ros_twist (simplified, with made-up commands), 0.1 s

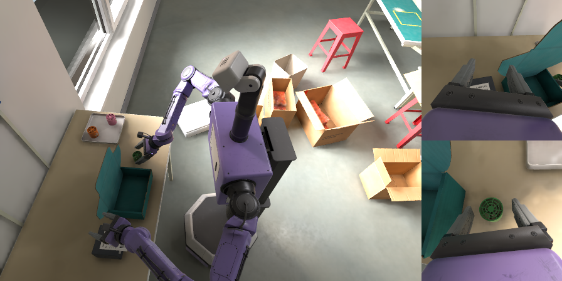R 478 -223 850, 71 4 -71, 6 -100 0, 85. L 585 184 1012, 77 -46 -45, -51 -86 0, 71. Base. Camera 274 530 2061, -13 -55 -82, -99 12 7

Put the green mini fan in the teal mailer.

right_twist: {linear: {x: 0.035, y: 0.003, z: -0.025}, angular: {x: 0.00, y: 0.00, z: 0.00}}
right_gripper: {position: 0.085}
left_twist: {linear: {x: 0.000, y: 0.000, z: 0.000}, angular: {x: 0.00, y: 0.00, z: 0.00}}
left_gripper: {position: 0.071}
cmd_vel: {linear: {x: 0.000, y: 0.000}, angular: {z: 0.00}}
